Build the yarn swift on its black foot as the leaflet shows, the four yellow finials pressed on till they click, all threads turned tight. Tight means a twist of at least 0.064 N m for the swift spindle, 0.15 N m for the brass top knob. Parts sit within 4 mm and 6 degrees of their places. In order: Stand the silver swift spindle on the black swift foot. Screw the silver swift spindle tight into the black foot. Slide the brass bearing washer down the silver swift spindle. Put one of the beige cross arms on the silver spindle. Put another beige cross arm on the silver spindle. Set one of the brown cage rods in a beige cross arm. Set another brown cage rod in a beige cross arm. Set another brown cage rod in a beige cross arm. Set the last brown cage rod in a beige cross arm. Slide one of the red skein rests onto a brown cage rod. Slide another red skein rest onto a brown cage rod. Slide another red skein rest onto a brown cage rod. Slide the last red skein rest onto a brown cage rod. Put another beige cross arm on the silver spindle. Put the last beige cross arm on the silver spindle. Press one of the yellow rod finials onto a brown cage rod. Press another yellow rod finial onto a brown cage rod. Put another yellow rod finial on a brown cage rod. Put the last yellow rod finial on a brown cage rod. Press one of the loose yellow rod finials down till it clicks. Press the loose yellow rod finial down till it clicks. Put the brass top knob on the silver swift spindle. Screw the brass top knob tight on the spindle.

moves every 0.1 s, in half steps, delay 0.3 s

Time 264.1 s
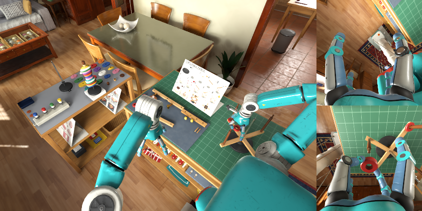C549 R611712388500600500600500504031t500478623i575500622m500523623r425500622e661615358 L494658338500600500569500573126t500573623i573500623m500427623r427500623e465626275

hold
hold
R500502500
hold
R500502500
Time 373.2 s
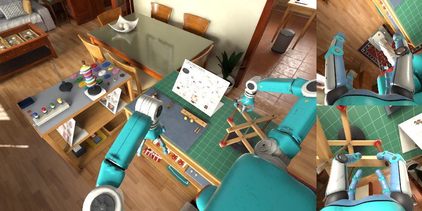C549 R634715428502600500546499589050t500468623i531500623m500532623r468500623e662628372 L494658338500600500568500574126t500573623i573500623m500427623r427500623e466626275

hold
hold
hold
B502500500
B509500500
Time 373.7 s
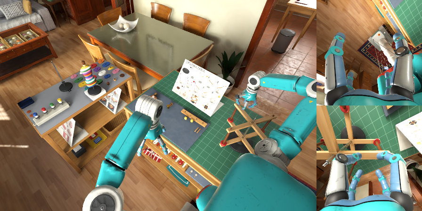C549 R634709428502600500546499589050t500468623i531500623m500532623r468500623e663626370 L494658338500600500568500574126t500573623i573500623m500427623r427500623e466626275

R500502500 B519500499
B530500499
B540500499
B549500498
B555500497
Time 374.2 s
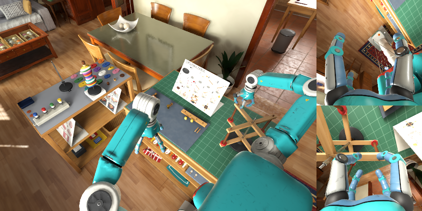C549 R628709433502600500546499589050t500468623i531500623m500532623r468500623e657626375 L488657343499600501568500574126t500573623i573500623m500427623r427500623e460626280

B561500497
B564499496
B566499496
B566499499
B564500502
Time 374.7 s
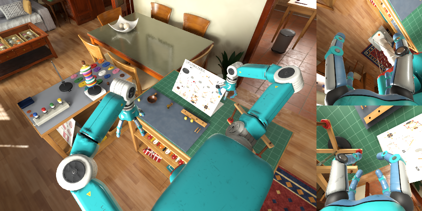C549 R608709452502600500546499589050t500468623i531500623m500532623r468500623e639626391 L468658362500600501568500573126t500573623i573500623m500427623r427500623e442626296

B559500502
B551500501
B543500501
B535500501
B523500500
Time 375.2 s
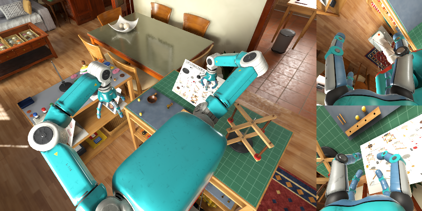C549 R586709473502600501548499588050t500468623i531500623m500532623r468500623e617622408 L444657385499600501569500573126t500573623i573500623m500427623r427500623e417623319

B512500499
hold
hold
hold
hold
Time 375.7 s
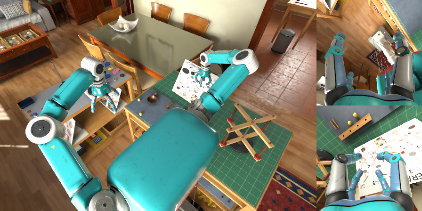C549 R576709482502600500547499588050t500468623i531500623m500532623r468500623e604624422 L435658394499600501569500573126t500573623i573500623m500427623r427500623e405625330

hold
hold
hold
hold
hold
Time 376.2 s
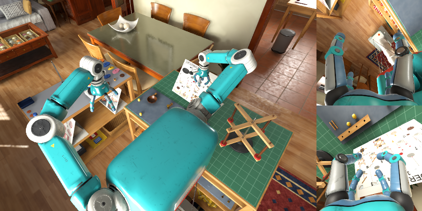C549 R575710484502600500547499588050t500468623i531500623m500532623r468500623e604625423 L434658395500600500569500573126t500573623i573500623m500427623r427500623e405625331

R499500498 B500500500
R480506497500502500500t500505500i496500500m500496500r504500500
R460516492
R437526487500504500500t500505500i496500500m500496500r504500500
R418534486501506502500t500503500i496500500m500496500r504500500
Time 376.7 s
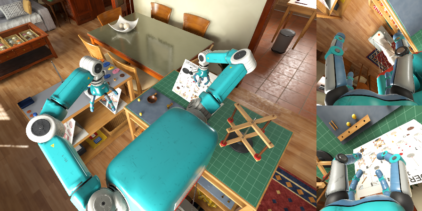C549 R574710483502600500547499588050t500469623i531500623m500532623r468500623e604625423 L434658395500600500569500573126t500573623i573500623m500427623r427500623e405625331

R404540484501506502500t500503499i496500499m500496499r504500499
R394544482501508502500t500509496i487500495m500486495r513500495
R392544482501508502500t500502499i498500499m500497499r503500499
R392544482501508502500t500506498i492500497m500492497r508500497
R392544483501508502500t500496503i505500503m500506503r495500503
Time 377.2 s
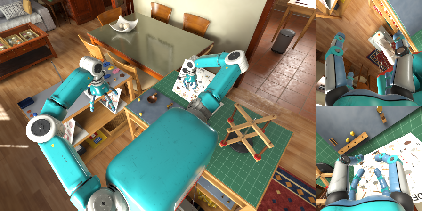C549 R550721479502600500552499585032t500477622i523500621m500523622r477500621e599635435 L434658395500600500569500573126t500573623i573500623m500427623r427500623e405625331

R392546482501508502500t500496502
R392544482501508502500
R392544482499508503500e415570548
R392546482498508501500m500501500
R392544483500506500500 L501498497
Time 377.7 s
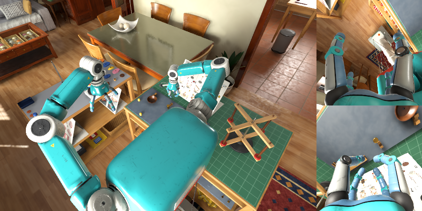C549 R523733475501600500557499582033t500477623i523500623m500523623r477500623e588651447 L434658395500600500569500573126t500573623i573500623m500427623r427500623e405625331

R393546481501506502500
R393544481501508502500
R393544481501508502500
R394544482501508502500
R397544483501508502500
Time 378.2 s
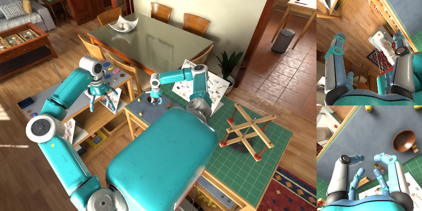C549 R490747470501600499564500577036t500476623i524500623m500525623r475500623e559672456 L434658395500600500569500573126t500573623i573500623m500427623r427500623e405625331

R409542484503506501500
R439544486
R469542491501502502500
R492526497
hold
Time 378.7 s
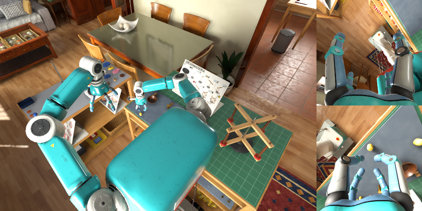C549 R465759466501600500568500573036t500476623i524500623m500525623r475500623e536682454 L434658395500600500569500573126t500573623i573500623m500427623r427500623e405625331

hold
hold
hold
hold
R501496497
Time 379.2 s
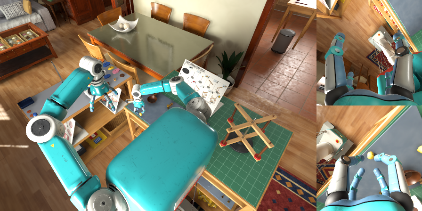C549 R463764466500600500569500573036t500476623i524500623m500525623r475500623e531686451 L434658395500600500569500573126t500573623i573500623m500427623r427500623e405625331

R501504497
R501516502
R502526504
R502526504
R503522501
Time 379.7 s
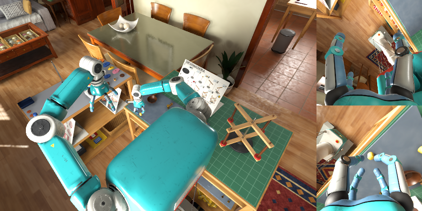C549 R463765466500600500569500573036t500476623i524500623m500525623r475500623e531687451 L434658395500600500569500573126t500573623i573500623m500427623r427500623e405625331

R502520499
R501518497
R502512499
R504506498
R503504496
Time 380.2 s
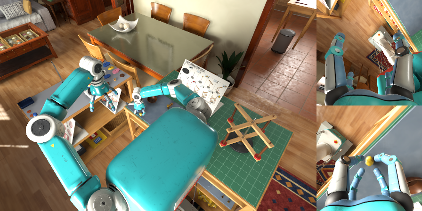C549 R463773467500600500569500573036t500476623i524500623m500525623r475500623e529690449 L434658395500600500569500573126t500573623i573500623m500427623r427500623e405625331

hold
R501498497
hold
hold
hold
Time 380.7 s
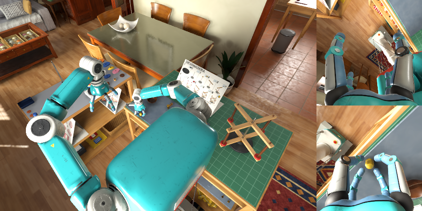C549 R463775467500600500569500573036t500476623i524500623m500525623r475500623e528692448 L434658395500600500569500573126t500573623i573500623m500427623r427500623e405625331

hold
R504494498
R504490498
hold
hold
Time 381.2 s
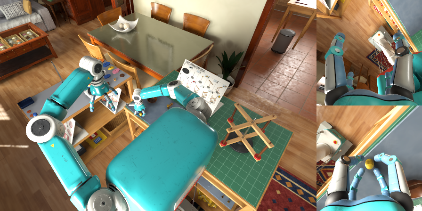C549 R463775467500600500569500573036t500476623i524500623m500525623r475500623e528692448 L434658395500600500569500573126t500573623i573500623m500427623r427500623e405625331

hold
Rt500504500i495500500m500495500r505500500
hold
Rt500504500i495500500m500495500r505500500
Rt500504500i495500500m500495500r505500500
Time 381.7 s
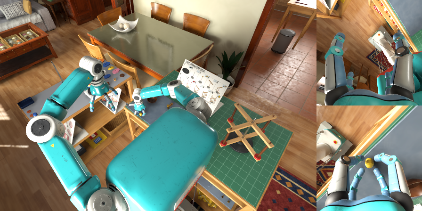C549 R463774467500600500569500573036t500476623i524500623m500525623r475500623e528691448 L434658395500600500569500573126t500573623i573500623m500427623r427500623e405625331

Rt500504500i495500500m500495500r505500500
Rt500504500i495500500m500495500r505500500
Rt500504500i495500500m500495500r505500500
Rt500504500i495500500m500495500r505500500
Rt500504500i494500500m500495500r506500500
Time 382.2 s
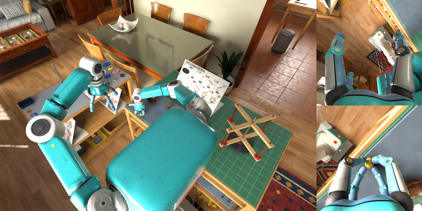C549 R463774467500600500569500573020t500483623i516500623m500517623r484500623e528692448 L434658395500600500569500573126t500573623i573500623m500427623r427500623e405625331

Rt500501500i498500499m500498499r502500499
Rt500508495i486500492m500487492r514500492
Rt500516490i475500483m500476484r525500483
Rt500521486i469500476m500470477r531500476
Rt500519487i470500477m500471478r530500477
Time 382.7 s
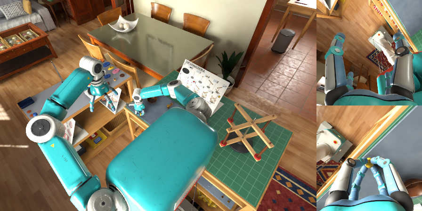C549 R463774467500600500569500573014t500487623i513500624m500513623r486500624e528691448 L434658395500600500569500573126t500573623i573500623m500427623r427500623e405625331

R503484496m500471479r530500478
R503464496i471500478
R502452499t500518488
R502452499
R501464497
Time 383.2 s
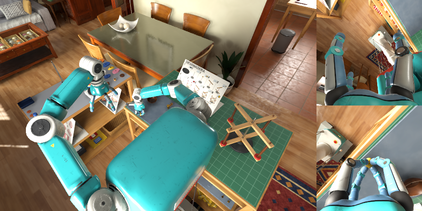C549 R463771466500600500568500573010t500488622i512500623m500512622r488500623e529690449 L434658395500600500569500573126t500573623i573500623m500427623r427500623e405625331

R501480497
hold
hold
hold
hold
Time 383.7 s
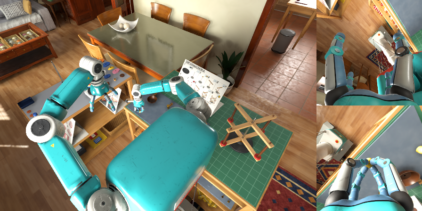C549 R463764467500600500569500573010t500488622i512500623m500512622r488500623e531686451 L434658395500600500569500573126t500573623i573500623m500427623r427500623e405625331

R504498498
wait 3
B497500500
B489500501
R503496496 B478500501
B467500502
B457500503
B448500504
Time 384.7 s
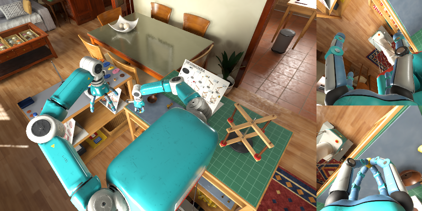C549 R465765465500600500569500573010t500488622i512500623m500512622r488500623e535686448 L436659393500600500569500573126t500573623i573500623m500427623r427500623e409625327

B442500505
R524480476 B437500506
R499498485 L503504496 B435499507
B435499505
R493498479498494501500 B436499501
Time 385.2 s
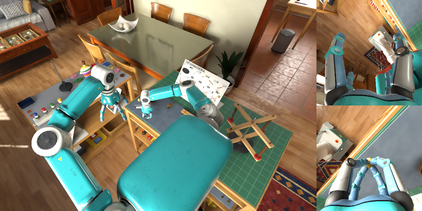C549 R486764447500600501570499572010t500488622i512500623m500512622r488500623e560685430 L457657373499600501568500573126t500573623i573500623m500427623r427500623e430623305

L512502489 B442500499
R497504499 B449500500
B459500500
B470500501
R485514514 L474512520 B483500501
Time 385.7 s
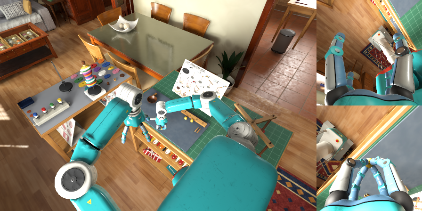C549 R511761419499600501566500575010t500488622i512500623m500512622r488500623e578686408 L485655346498600502567500574126t500573623i573500623m500427623r427500623e454625284

R506498499 B493500501
R510494497
hold
R496506505500500500500
hold
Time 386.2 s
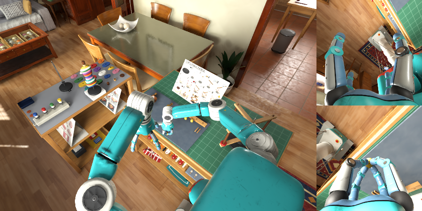C549 R515764415500600500566500575010t500488622i512500623m500512622r488500623e581687401 L488658343500600500567500574126t500573623i573500623m500427623r427500623e461626279

hold
R504500498
hold
hold
hold
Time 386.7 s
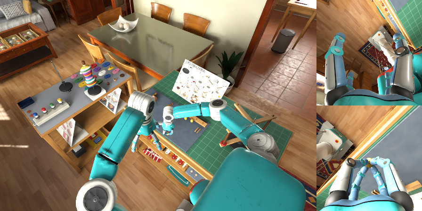C549 R515764415500600500566500575010t500488622i512500623m500512622r488500623e582687401 L488658343500600501567500575126t500573623i573500623m500427623r427500623e461626279

R523490502500506500500
R546478506500514500500
R571468511500522500500
R588458513500528500500
R604450514500534500500
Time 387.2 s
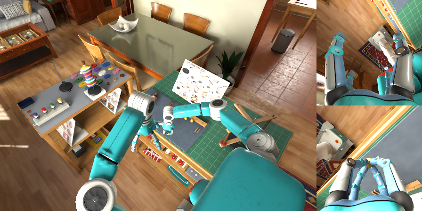C549 R518762416500600500569500573010t500488622i512500623m500512622r488500623e587685403 L487658343500600501567500575126t500573623i573500623m500427623r427500623e461626279

R611446515500536500500
R614446516498536501500
R614446516498536501500
R615446517500536500500
R615446517500536500500
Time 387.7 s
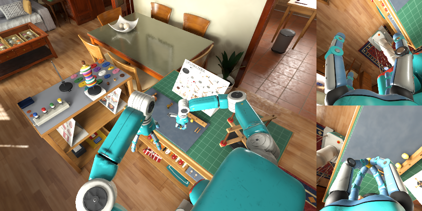C549 R544749420500600501587500550010t500488622i512500623m500512622r488500623e615673407 L488658343500600500567500575126t500573623i573500623m500427623r427500623e461626279

R614446516497536499500
R614446516497536499500
R614446516500536500500
R614446516500536500500
R614446516500536500500t500518489i470500477m500472480
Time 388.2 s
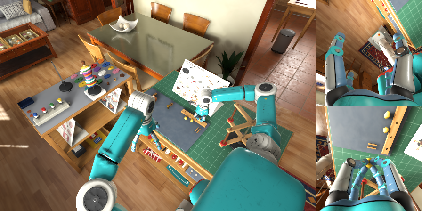C549 R572735425500600500598500521010t500488622i512500623m500512622r488500623e636658401 L488658343500600500567500575126t500573623i573500623m500427623r427500623e461626279

R615446517499536498500
R615446517499536498500
R612446517500536500500
R611448515500536500500
R604456514498532501500e517468458
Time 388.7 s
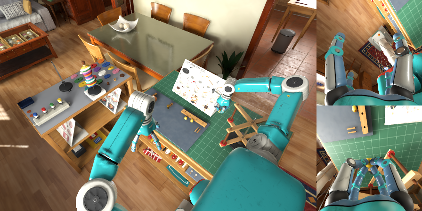C549 R603720430500600500599500486010t500488622i512500623m500512622r488500623e651635386 L488658343500600500567500575126t500573623i573500623m500427623r427500623e461626279

R577484510497524499500
R547512508499516498500
R522518504
hold
R501502497
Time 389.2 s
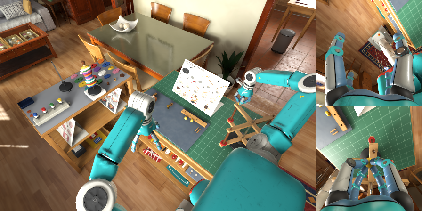C549 R630708434499600500590500457011t500488622i512500623m500512622r488500623e656623375 L488658343500600501567500575126t500573623i573500623m500427623r427500623e461626279

R501502497
hold
hold
hold
hold
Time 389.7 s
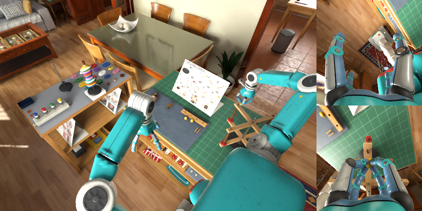C549 R633710435500600500589500454011t500488622i512500623m500512622r488500623e656624375 L488658343500600501567500575126t500573623i573500623m500427623r427500623e461626279

hold
R500506500501500502500
hold
hold
hold
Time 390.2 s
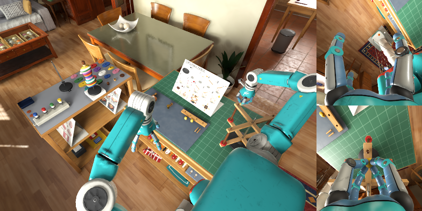C549 R633710435500600500589500454011t500488622i512500623m500512622r488500623e656624375 L488658343500600500567500575126t500573623i573500623m500427623r427500623e461626279

R495504507
R491508514501500497500
R490510516
R490510516501500497500
R496508509
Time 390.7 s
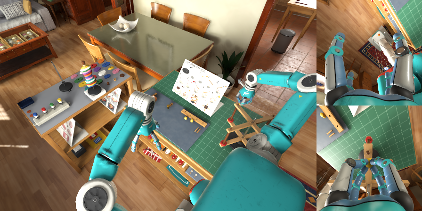C549 R632711436500600500589500454011t500488622i512500623m500512622r488500623e655625377 L488658343500600501567500575126t500573623i573500623m500427623r427500623e461626279

R499508503
R502510499
R502510499
R502508499
R501508497
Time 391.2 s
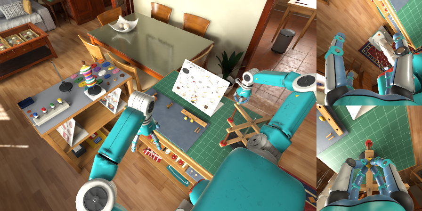C549 R630713439502600501589499454011t500488622i512500623m500512622r488500623e655628379 L488658343500600501567500575126t500573623i573500623m500427623r427500623e461626279

R501508497
R502508499
R500506500
R500504500
hold
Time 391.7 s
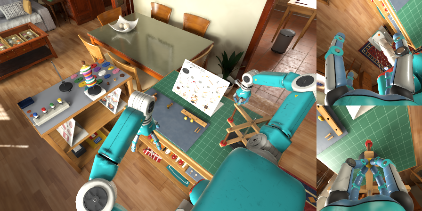C549 R630715439502600501589499454011t500488622i512500623m500512622r488500623e654628380 L488658343500600500567500575126t500573623i573500623m500427623r427500623e461626279

hold
hold
R502504499
R502508499
R500512500
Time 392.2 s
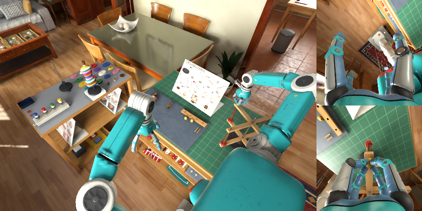C549 R630715439502600501589499454011t500488622i512500623m500512622r488500623e654628380 L488658343500600500567500575126t500573623i573500623m500427623r427500623e461626279

R500514500497500499500
R500514500496500500500
R500514500496500500500
R501516502495500498500
R501520502495500498500
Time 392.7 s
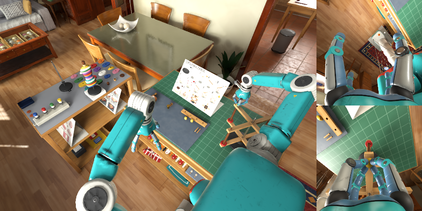C549 R630717439502600500589498454011t500488622i512500623m500512622r488500623e654629381 L488658343500600501567500575126t500573623i573500623m500427623r427500623e461626279

R501524502
R501526502497500499500
R501504502500500500500t500519488i471500479m500471479
hold
hold
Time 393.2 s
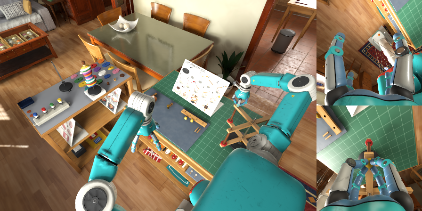C549 R630718439503600496589496454011t500488622i512500622m500512622r488500623e654631383 L487658343500600501567500575126t500573623i573500623m500427623r427500623e461626279

R500506500500500500500
hold
R501508502
Rt500513492i478500486m500478486r522500486
R502504499503500501500t500504498i493500497m500493497r507500497
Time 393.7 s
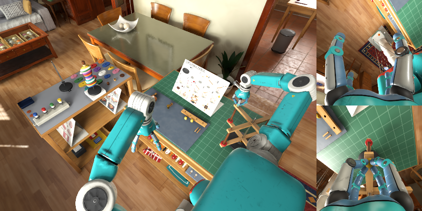C549 R630718439503600496588496454011t500488622i512500622m500512622r488500623e654631383 L487658343500600501567500575126t500573623i573500623m500427623r427500623e461626279

Rt500499500i501500500m500501500r499500500
R502504499503500501500t500498500i502500500m500502500r498500500
Rt500497500i503500500m500503500r497500500
R502500499503498501500t500496500i505500500m500504500r496500500
R502494499503498501500t500489501i511500500m500510500r489500500
